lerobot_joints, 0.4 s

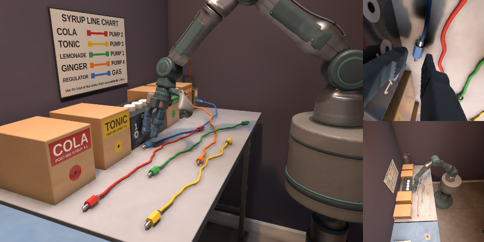R joints -32 46 95 28 30 -87, 538 393 55, 4 31 -95, -99 -9 -7, 28. Torso joints 236. Base. Camera -217 977 382, 69 -67 -28, -70 -72 0
{"j1.pos": -32.5, "j2.pos": 45.8, "j3.pos": 95.0, "j4.pos": 28.4, "j5.pos": 30.0, "j6.pos": -86.7, "grip.pos": 31, "t1.pos": 236.4, "forward.pos": 0.0, "left.pos": 0.0, "turn_left.pos": 0.0}

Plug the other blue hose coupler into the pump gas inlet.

{"j1.pos": -32.7, "j2.pos": 49.4, "j3.pos": 93.8, "j4.pos": 30.5, "j5.pos": 28.2, "j6.pos": -89.6, "grip.pos": 31, "t1.pos": 236.3, "forward.pos": 0.0, "left.pos": -0.1, "turn_left.pos": 0.0}
